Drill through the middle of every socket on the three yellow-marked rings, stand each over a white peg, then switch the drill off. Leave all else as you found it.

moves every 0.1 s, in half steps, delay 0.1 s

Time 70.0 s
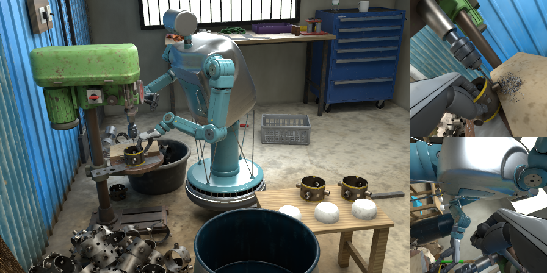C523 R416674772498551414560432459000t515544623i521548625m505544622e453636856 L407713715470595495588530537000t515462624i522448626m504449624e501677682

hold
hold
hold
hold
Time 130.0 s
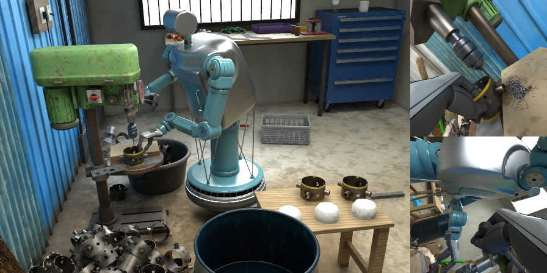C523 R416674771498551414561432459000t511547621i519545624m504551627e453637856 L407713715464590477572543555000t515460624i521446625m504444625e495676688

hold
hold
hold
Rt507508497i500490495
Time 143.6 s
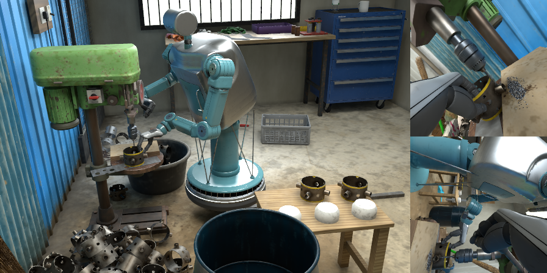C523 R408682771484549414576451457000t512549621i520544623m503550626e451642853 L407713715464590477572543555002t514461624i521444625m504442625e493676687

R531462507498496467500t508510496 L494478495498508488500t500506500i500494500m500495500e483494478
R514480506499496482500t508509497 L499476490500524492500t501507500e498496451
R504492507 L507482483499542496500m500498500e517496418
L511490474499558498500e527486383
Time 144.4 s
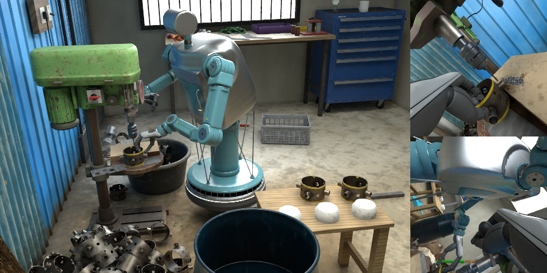C523 R416675771498551414560432458000t510548621i518544623m505552628e453637855 L408709709462592494592538511016t515469624i521438625m504437625e495668653

L487506458501592498500e442380390
L480508462504586499500e413374426
L475510466504578499500t500499500i500503500m500502500
L474514470501566498500t500496500i500505500m500504500
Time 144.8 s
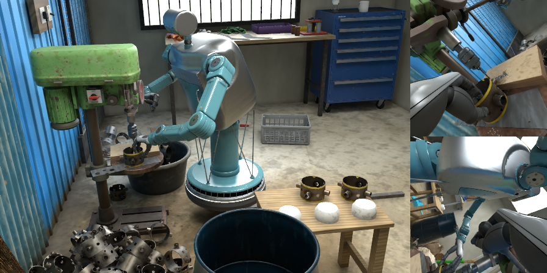C523 R416675771498551414560432458000t510548621i518544623m505552628e453637855 L406711701468592521575538446016t515469624i521438625m504437625e485645630

L477512478499552498500i500505500m500504500
L486508488499530498500i500505500m500504501
Lt500497501i500505500m500504501
Li500506500m501500500
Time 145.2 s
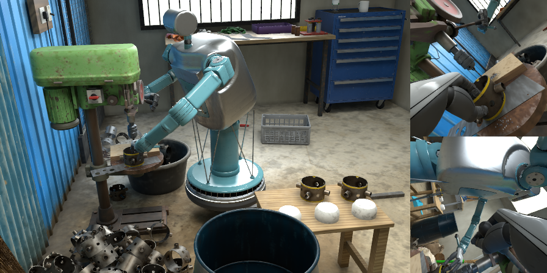C523 R416675771498551414560432458000t510548621i518544623m505552628e453637855 L403713697478592531551538423009t515466624i521443625m504441625e469632632

Lt500496500i500501499
L500500500t500495500m500498499
Lt500498499i500502499m500501499
Lt500494498i500507499m500503499
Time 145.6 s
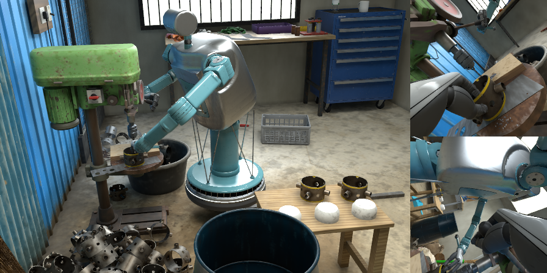C523 R416675771498551414560432458000t510548621i518544623m505552628e453637855 L403713697479593532550538422004t515462625i521446625m504441625e468632632

Lt501487495i499512497m500505499
L500496500505500503500t502483493i499513495m500506498
L501494498510500505500
Rt508508497 L502494493511500507500
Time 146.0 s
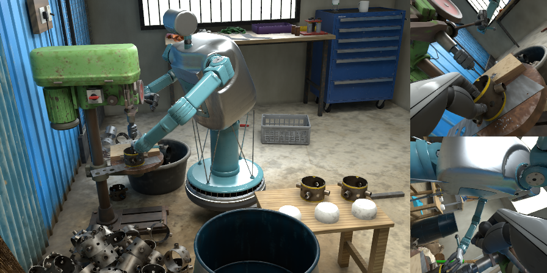C523 R416675771498551414560432458000t510548621i518544623m505552628e453637855 L403713697479592533550539422000t515461624i521448626m504444625e469633632

L502492493508498506500t503483494
L510492493506482505500
L517492495506462505500
L523490499503448503500
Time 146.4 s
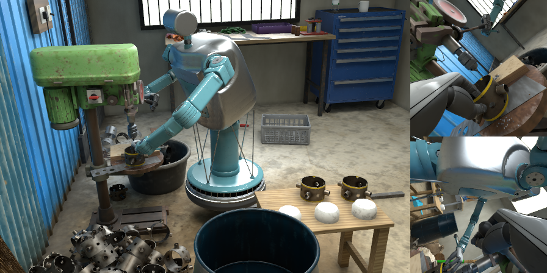C523 R416675771498551414560432458000t510548621i518544623m505552628e453637855 L403712695474589536552545427000t514462624i522449625m504444625e475636630

L523490508503442503500
L522492518501438502500e626610552
L518498524501434502500e609610584
L511496530499428504500e588602611
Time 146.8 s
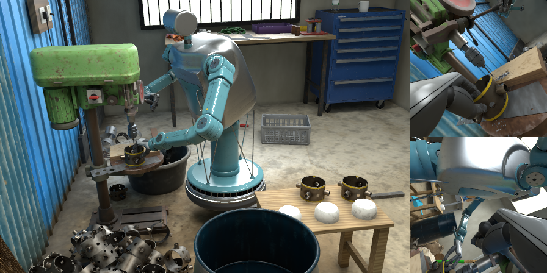C523 R416675771498551414561432458000t510548621i518544623m505552628e453637855 L408711697460589524576546454000t514462624i522449625m504444625e498654633

L507496538499420504500e572598649
L503496543499414504500e552588685
L498496542501414502500e518560685
L493496540499420502500e488532669
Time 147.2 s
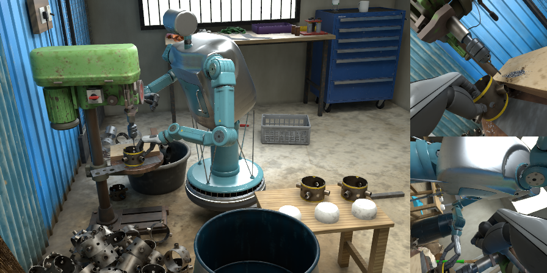C523 R416675771498551414561432458000t510548621i518544623m505552628e453637855 L409711703454589498589546502000t514462624i522449625m504444625e513674662

L490496536499434504500e471512640
L490498530499450504500
L491496519499470502500t504484494m500505497
hold
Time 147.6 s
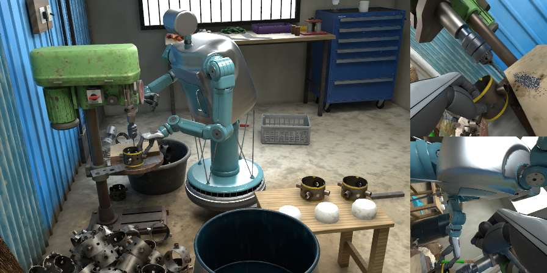C523 R416675771498551414560432458000t510548621i518544623m505552628e453637855 L408711708460588476577547544000t514461624i522449625m504444625e509678691

hold
Ri501491496 L501496502499502502500
hold
hold
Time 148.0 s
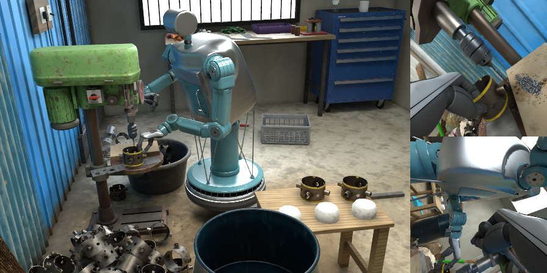C523 R416675771498551414560432458000t510548621i519544623m505552628e453637855 L407711709461588474575547547000t515462624i522449625m504444624e508677694

hold
hold
hold
Ri498491495
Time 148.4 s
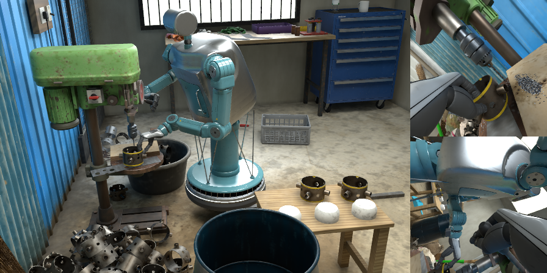C523 R416675771498551414561432458000t512548621i521544623m505552627e454637855 L407711709460588474575547547000t515462624i522449625m504444624e508677694

hold
hold
Ri499493497 Lt505484494i498511495
Rt507509497
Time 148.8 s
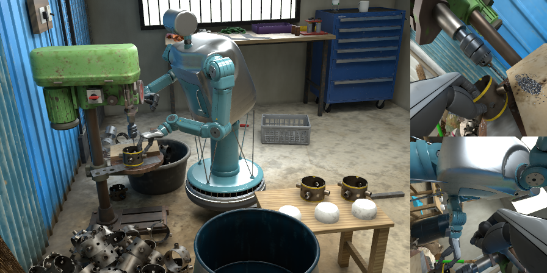C523 R416675771498551414561432458000t511548621i520542622m505552627e453637855 L407711709460588474575548547000t515462624i522449625m504444624e508677694

hold
Ri498491495
Ri497490495
hold
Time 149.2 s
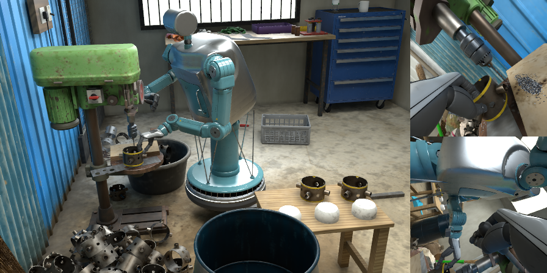C523 R416675771498551414561432458000t512548621i521543623m505552627e453637855 L407711709460588474575548547000t515462624i521449625m504444624e508677694

Ri499492496
L498498507502496499500t505486495i499510496e491500505
L495500518509488495500m501504498e475498514
L495502526509488495500t505488496i500509497e469496516
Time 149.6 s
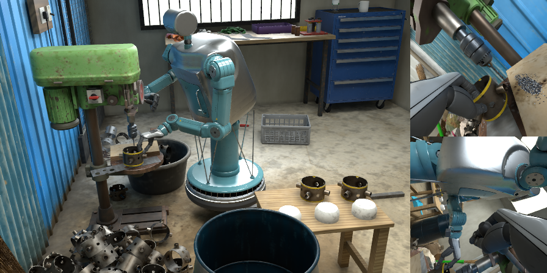C523 R416675771498551414561432459000t513548621i523542623m505552627e453637855 L407711709461588474574547548000t515462624i520449625m504444624e507677694

Rm499490495 L497502526503494497500m500503499e476496509
L499504519t504489496e482498501
L499506511e486498494
L499504502501500502500i499508497e491500492
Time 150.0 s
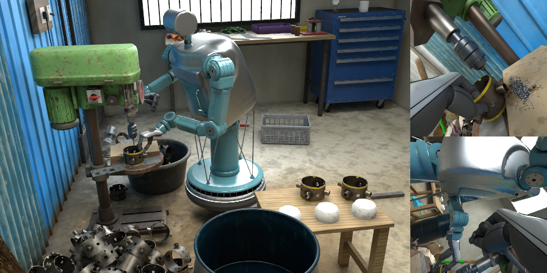C523 R416675771498551414561432459000t513548621i523542622m503551627e453637855 L407712714465591476573542554001t516462624i521449625m504444624e502677696

Ri496492496 Lt504488497e496500495
L500500500500500500500
Rt506509497 Lt504489497
hold
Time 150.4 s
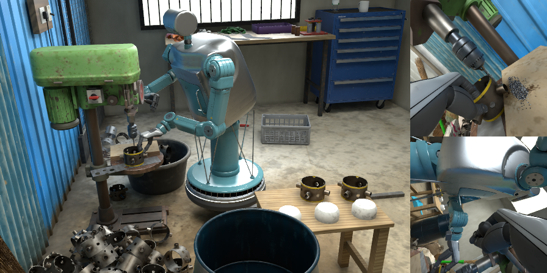C523 R416674771498551414561432459000t512548621i521543623m503550627e453637855 L407713715465591476573542554001t515463625i521449626m504445624e500676695

hold
hold
hold
hold
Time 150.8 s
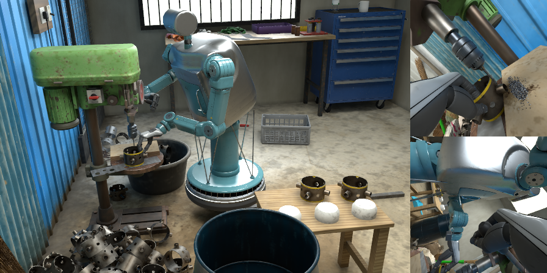C523 R416675771498551414561432459000t512548622i521544623m503550627e453637855 L406713715465591476573542554001t515463625i521449626m504445624e500676695

hold
hold
hold
hold
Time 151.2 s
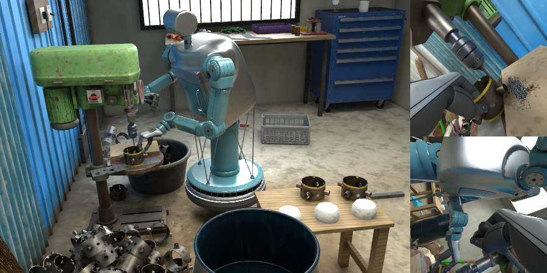C523 R416675771498551414561432459000t512548622i521544623m503550627e453637855 L407713715465591476573542554001t515463625i521449626m504445624e500676695

hold
hold
hold
hold
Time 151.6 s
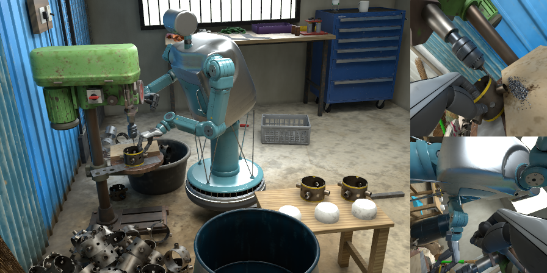C523 R416675771498551414561432459000t512548622i521544623m503550627e453637855 L407713715465591476573542554001t515463625i521449626m504445624e500676695

hold
hold
hold
hold
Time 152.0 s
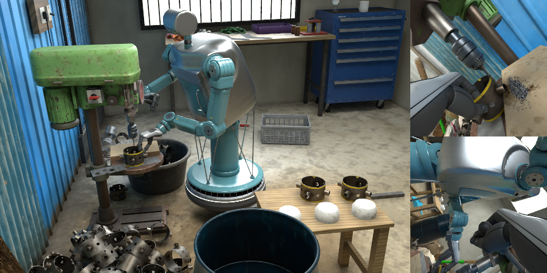C523 R416675771498551414561432459000t512548622i521544623m503550627e453637855 L407713715465591476573542554001t515463625i521449626m504445624e500676695

hold
hold
hold
hold
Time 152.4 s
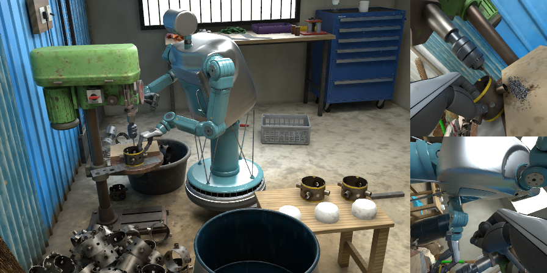C523 R416675771498551414561432459000t512548622i521544623m503550627e453637855 L407713715465591476573542554001t515463625i521449626m504445624e500676695

hold
hold
hold
R481516506499498517500
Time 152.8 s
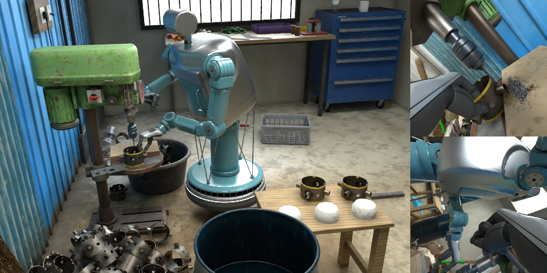C523 R416675771498551414561432459000t512548622i521544623m503550627e453637855 L407713715465591476573542554001t515463625i521449626m504445624e500676695

R462536505498498534500t509519490i498484491m502489493
R450546507499500544500t511530481i497477485m503484490
R445542506501500544500t511531481i497477485
R450534507501498539500t511530481
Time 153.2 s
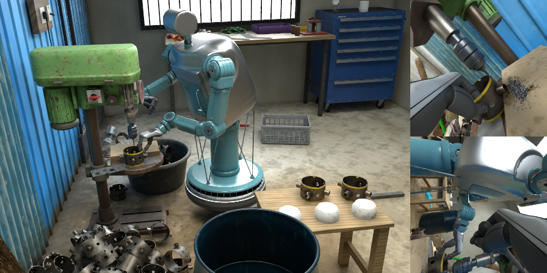C523 R411680771490550414571443459000t512548621i521543623m503550626e451642853 L407713715465591476573542554001t515463625i521449626m504445624e500677695

R458524506501498531500
R471514507500498521500
R479508506500500515500
R481508506t508529481i497479487
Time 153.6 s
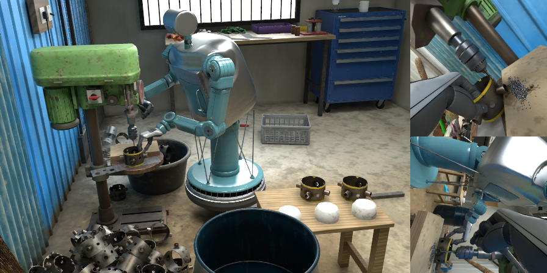C523 R402686771477545414584464459000t512550621i520542622m502550626e448646851 L406713715465591476573542554001t515463625i521448626m504445624e500676695

R483508507501498504500
R483508507
Rt508528482
hold
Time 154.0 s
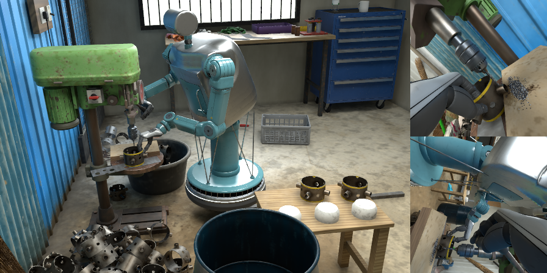C523 R401686771474545415585468457000t512551620i521543623m502550626e449645851 L406713715465591476573542554001t515463625i521448626m504445624e500676695

R483506507498496501500
hold
R483506507499496502500
hold
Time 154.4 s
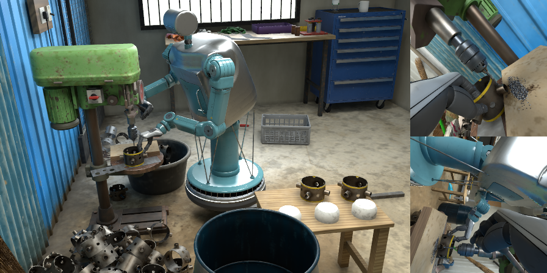C523 R400687771474545415585468457000t513551620i521543623m502550626e449646850 L406713715465591476573542554001t515463625i521448626m504445624e500676695

hold
R485506507
R485506507496496501500
R485506507
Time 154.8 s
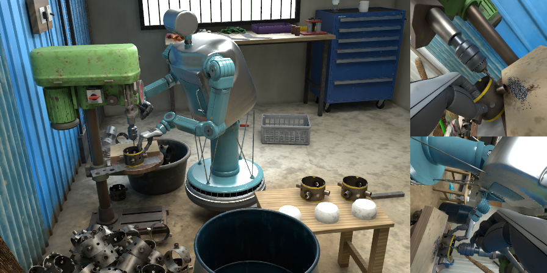C523 R400687771473545415585469457000t513551620i521543623m502550626e449646850 L406713715465591476573542554001t515463625i521448626m504445624e500676695

R485506507
R485506507498494501500
hold
R485506507 Lt503490497i499510496m500502499
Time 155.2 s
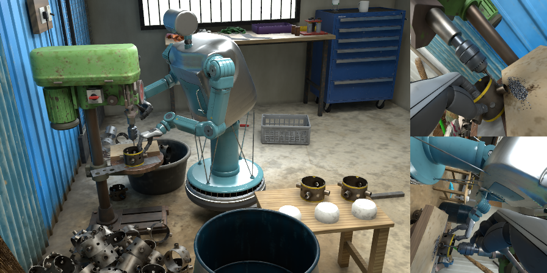C523 R400687771473545415585470457000t513551620i521543623m502550626e448646850 L406713715465591476573542554001t515463625i521448626m504445624e500676695

R485506507499496502500
hold
R485504507
hold
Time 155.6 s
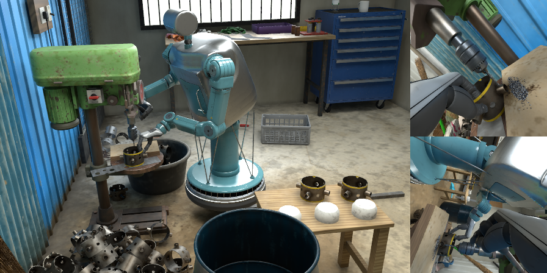C523 R399687771472544415586471457000t513551620i521543623m502550626e448646850 L406713715465591476573542554001t515463625i522449626m504444625e500676695

R485504507
R485504507498496501500
hold
R485504507
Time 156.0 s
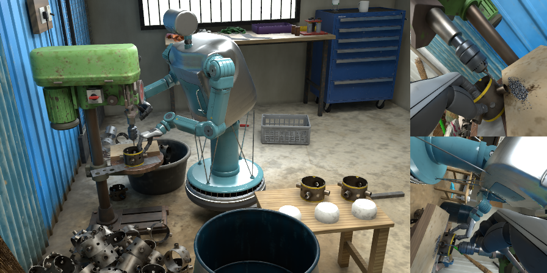C523 R399687771472544415586471457000t513551620i521543623m502550626e448646850 L406713714465591476573542554001t515463625i522449626m504444625e500676695

R493500506498494501500
R498498507
R498498507
hold
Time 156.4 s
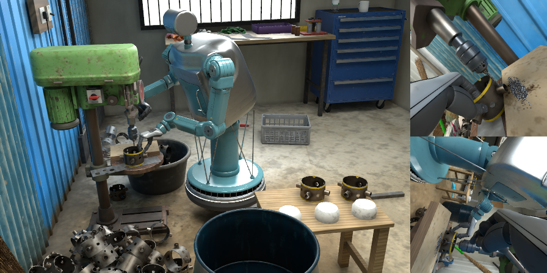C523 R397688771472544415586473457000t512551620i521543623m502550626e447647850 L406713715465591476573542554001t515463625i522449625m504444625e500677695

R498498507500496500500
hold
R496498507
hold
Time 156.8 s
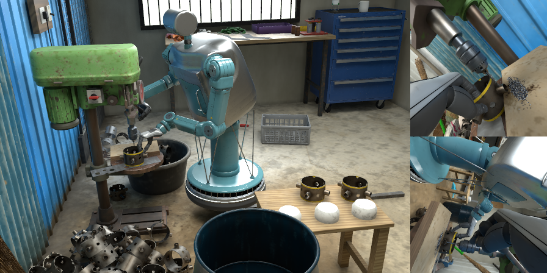C523 R397688771472543414587473458000t512551620i521543623m502550626e446647849 L406713715465591476573542554001t515463625i522449625m504444624e500676695

R498498507498498501500
R498498507
R496498507500498500500
hold
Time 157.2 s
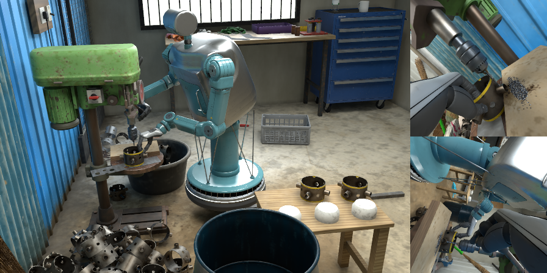C523 R396688771471543414587474458000t512551620i521543623m502550626e446647849 L406713715465591476573542554001t515463625i522449625m504444624e500676695

R498498507i497479487
R498498507500498500500
hold
R496498507
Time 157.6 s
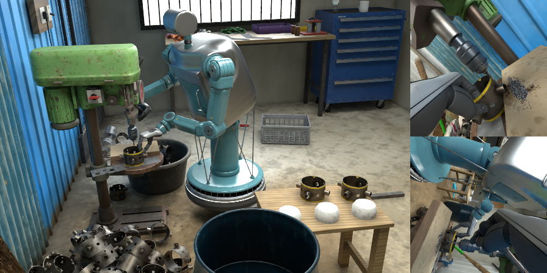C523 R396689771471543414587474458000t512551620i521543623m502550626e446647849 L406713715465591476573542554001t515463625i522449625m504444624e500676695

R496498507500498500500
R498498507
hold
hold
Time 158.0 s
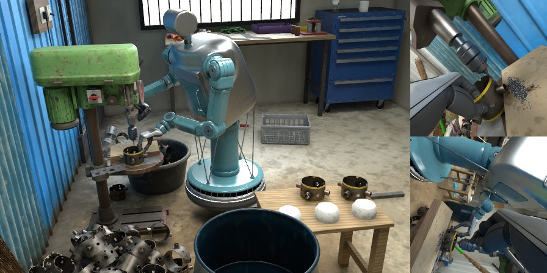C523 R396689771471543414587475458000t512551620i521543623m502550626e446647849 L406713715465591476573542554001t515463625i522449625m504444624e500677695

hold
R469506507499496519500
R435514507500498542500
R417512508501498552500
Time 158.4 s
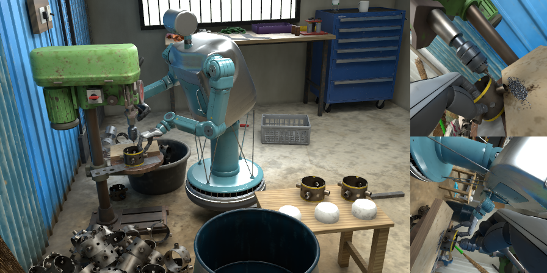C523 R395689771470542414588476458000t512551620i521543623m502550626e445648848 L407713715465591476573542554001t515463625i522449625m504444624e500676695

R414504507502498554500
R412496508502498556500
R414486507502500556500
R421480507503500551500
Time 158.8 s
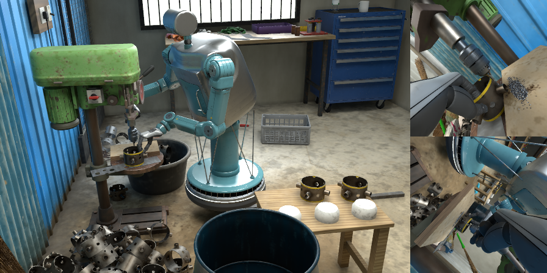C523 R375691771456526414590516458000t512551620i521543623m502550626e438653844 L406713715465591476573542554001t515463625i522449625m504444624e500677695

R431476508501498546500
R448478507502498535500
R467482508503500522500
R483488507502500512500
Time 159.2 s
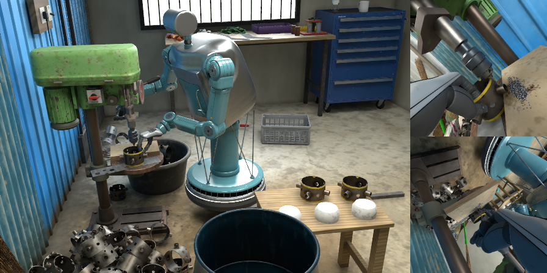C523 R362687771450511414581542458000t512551620i521543623m502550626e433655841 L406713715465591476573542554001t515463625i522449625m504444624e500676695

R484488509
hold
R485490507503498503500 L502500501
R485490507
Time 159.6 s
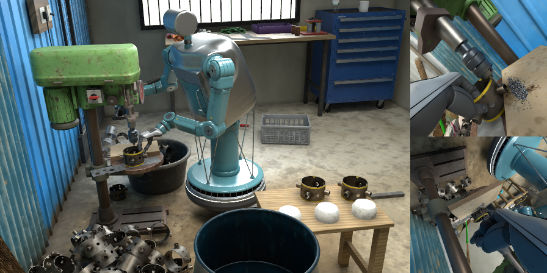C523 R360686772448507415577548457000t513551620i521543623m502550626e434655841 L406713715465591476573542554001t515463625i522449625m504444625e500677695

hold
R485490507
hold
R486490508503496503500
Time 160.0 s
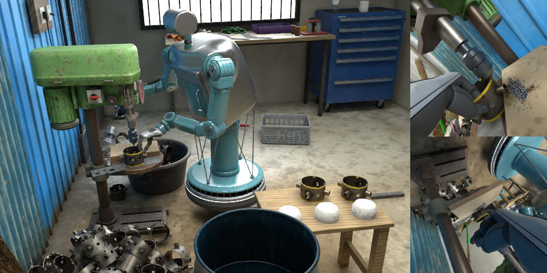C523 R360686772448507415576548457000t513551620i521543623m502550626e434655841 L406713715465591476573542554001t515463625i522449626m504444625e500676695

R486488508
R485488507
hold
R485490507501496504500
